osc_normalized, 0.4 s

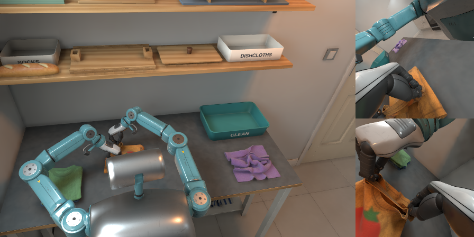R 661 70 874, 0 0 -100, 15 99 0, 0, tips 15 41 124, 22 50 125, 6 50 125. L 524 92 874, 0 0 -100, 14 99 0, 0, tips 14 -40 125, 21 -50 126, 2 -48 125. Base. Camera -419 47 1950, 74 -22 -64, -23 -97 7

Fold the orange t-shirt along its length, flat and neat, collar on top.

[0.008, 0.061, -0.154, 0.000, 0.000, 0.000, 1.00, 0.000, 0.000, 0.000, 0.000, 0.000, 0.000, 0.000, 0.000, 0.000, 0.010, 0.063, -0.155, 0.000, 0.000, 0.000, 1.00, 0.000, 0.000, 0.000, 0.000, 0.000, 0.000, 0.000, 0.000, 0.000, 0.000, 0.000, 0.000]
